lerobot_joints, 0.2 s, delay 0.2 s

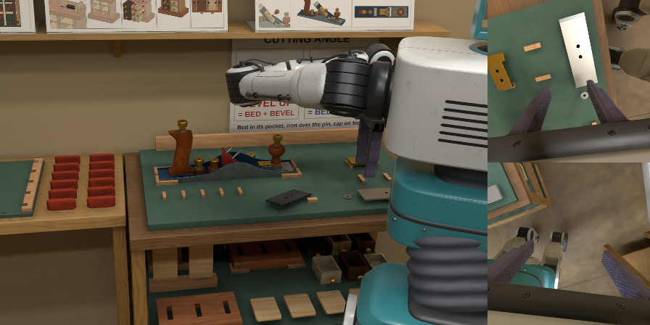R joints 122 55 -80 130 -51 104 -98, 269 -200 302, 0 0 -100, 0 -100 0, 128. L joints 65 52 -66 129 81 -102 4, 344 201 89, 0 0 -100, -93 -36 0, 68. Torso joints 363. Base. Camera -977 162 682, 88 23 -42, 27 -96 4
{"right_j1.pos": 122.1, "right_j2.pos": 54.6, "right_j3.pos": -79.7, "right_j4.pos": 129.8, "right_j5.pos": -51.3, "right_j6.pos": 104.4, "right_j7.pos": -98.0, "right_grip.pos": 100, "left_j1.pos": 65.0, "left_j2.pos": 52.4, "left_j3.pos": -66.1, "left_j4.pos": 129.3, "left_j5.pos": 80.5, "left_j6.pos": -102.1, "left_j7.pos": 3.6, "left_grip.pos": 53, "t1.pos": 362.6, "forward.pos": 0.0, "left.pos": 0.0, "turn_left.pos": 0.0}

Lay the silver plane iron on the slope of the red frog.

{"right_j1.pos": 122.2, "right_j2.pos": 54.6, "right_j3.pos": -79.6, "right_j4.pos": 129.6, "right_j5.pos": -51.1, "right_j6.pos": 104.4, "right_j7.pos": -98.1, "right_grip.pos": 100, "left_j1.pos": 68.6, "left_j2.pos": 42.1, "left_j3.pos": -73.1, "left_j4.pos": 128.5, "left_j5.pos": 78.9, "left_j6.pos": -101.1, "left_j7.pos": 19.7, "left_grip.pos": 53, "t1.pos": 361.7, "forward.pos": 0.1, "left.pos": 0.0, "turn_left.pos": 0.0}
